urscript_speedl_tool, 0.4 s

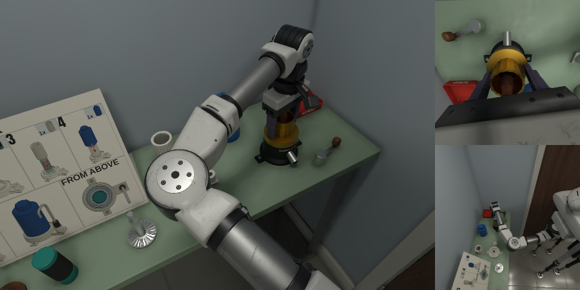R 133 497 520, 1 100 1, -79 1 -62, 70. Camera 601, -5 73 68, 100 7 0

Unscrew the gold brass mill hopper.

speedl(in_tool([0.001, -0.001, -0.001, 0.00, 0.00, 0.08]), a=5)
rq_move(213)
